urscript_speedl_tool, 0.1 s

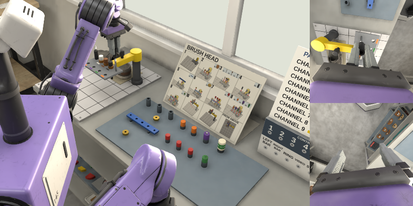R -5 668 402, 0 100 0, 3 0 100, 94. L -170 706 1284, 0 100 0, -74 0 -68, 17. Base. Camera 1001, 0 61 79, 100 0 0

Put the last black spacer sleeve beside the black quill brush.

speedl(in_tool([0.000, 0.000, 0.000, 0.00, 0.00, 0.00]), a=5) # right
rq_move(0) # right
speedl(in_tool([-0.001, -0.001, 0.023, 0.00, 0.00, 0.00]), a=5) # left
rq_move(255) # left
set_base([0.000, 0.000, 0.00])
